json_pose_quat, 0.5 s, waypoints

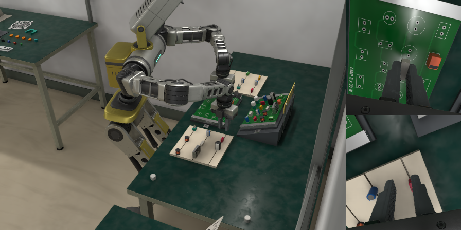R 445 -145 851, 1 0 -100, 93 -37 1, 24. L 397 109 851, 0 0 -100, 98 -21 0, 10. Base. Camera 628 -1536 1936, -23 78 -59, 97 25 -5
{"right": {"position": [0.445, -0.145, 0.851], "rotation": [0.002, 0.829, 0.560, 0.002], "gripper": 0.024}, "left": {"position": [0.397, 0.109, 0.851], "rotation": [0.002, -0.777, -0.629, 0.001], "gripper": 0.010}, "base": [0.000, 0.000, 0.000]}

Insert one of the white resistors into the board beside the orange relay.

{"right": {"position": [0.445, -0.176, 0.830], "rotation": [-0.001, 0.776, 0.630, 0.000]}, "left": {"position": [0.394, 0.074, 0.829], "rotation": [0.000, -0.777, -0.629, 0.001], "gripper": 0.000}}
